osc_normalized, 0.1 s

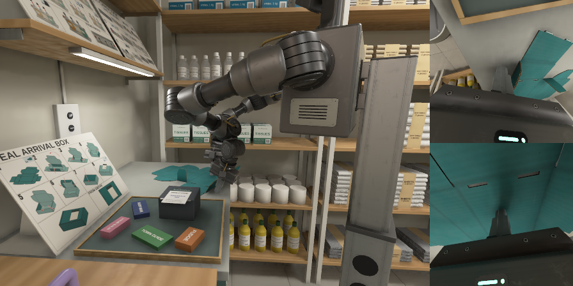R 576 -126 17, -3 31 -95, -99 -15 -2, 0. L 424 50 22, 39 -8 -92, 91 16 37, 0. Base. Camera -81 819 396, 55 -81 -18, -83 -56 1

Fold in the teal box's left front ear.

[0.000, 0.000, 0.000, 0.000, 0.000, 0.000, 0.99, 0.000, 0.000, 0.000, 0.000, 0.000, 0.000, 0.99, 0.000, 0.000, 0.000]
